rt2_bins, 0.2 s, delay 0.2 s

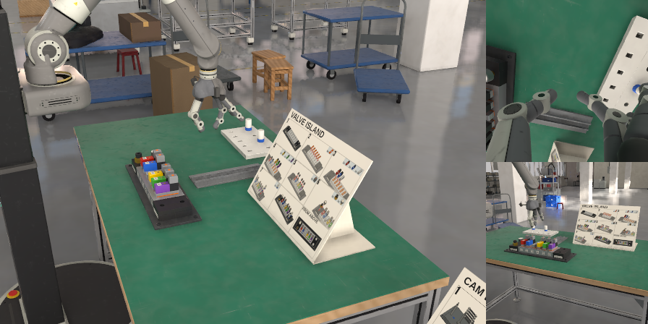R 552 -124 127, -1 0 -100, 99 11 -1, 36, tips 0 -31 176, 30 125 157, 0 29 178, -30 122 159. Base. Camera -180 -1741 809, 43 80 -42, 88 -47 0

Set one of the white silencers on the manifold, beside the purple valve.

0 171 128 127 128 128 120 195 128 128 128 128 128 128 128 128 128 128 128 128 128 128 128
